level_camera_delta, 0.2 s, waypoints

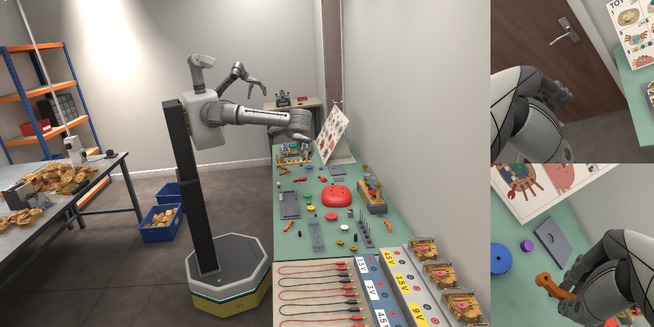R 248 697 1644, 0 91 -41, 100 -1 -2, 6, tips 16 37 134, 26 60 136, 6 59 135, -11 46 60. L 22 429 2252, 0 100 0, -96 0 -28, 104, tips 9 10 133, 25 -112 135, 7 -113 135, -11 -113 131. Base. Camera 807, -6 38 92, 99 15 0

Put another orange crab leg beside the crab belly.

R500500570502499499494t501516494i498491497m500494497r500500500 L500500500500500500500 B500500500
